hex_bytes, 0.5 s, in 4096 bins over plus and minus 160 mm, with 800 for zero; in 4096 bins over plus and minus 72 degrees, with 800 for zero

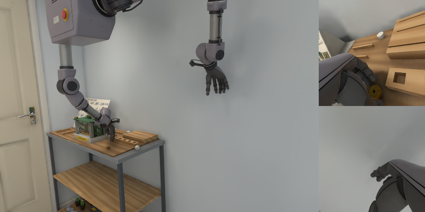R 274 87 1036, 0 100 0, 66 0 75, 96, tips 15 -12 123, 26 105 124, 5 106 125, -16 106 122, -40 102 103. L -354 424 1393, 0 100 0, 8 0 -100, 38, tips 15 -20 124, 23 -74 125, 5 -73 126, -11 -41 66, -27 -38 59. Base. Camera 453, -1 14 99, 100 4 0

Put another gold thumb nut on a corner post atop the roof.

8008008008008008000008008008008008008008008008008008008008008008007FB80182E800800800AE07FF7BD8007F5848800800845801800800800800800800800800800
